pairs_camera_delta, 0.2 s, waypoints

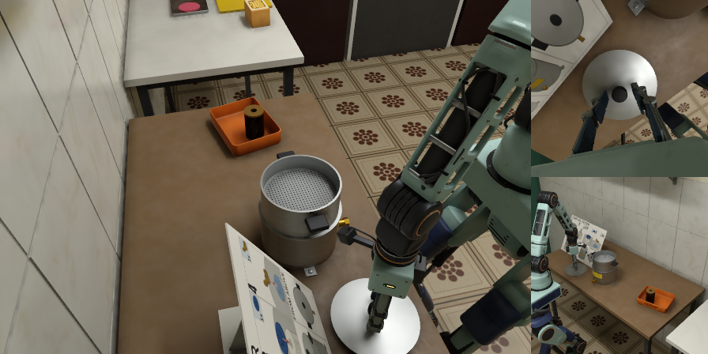R 209 245 768, 3 72 69, 30 -67 68, 53. Camera 761, -3 -72 -70

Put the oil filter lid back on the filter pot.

position x=+1 y=-1 z=+0 rotation rx=+0.0 ry=-0.1 rz=+0.0 grip=-32
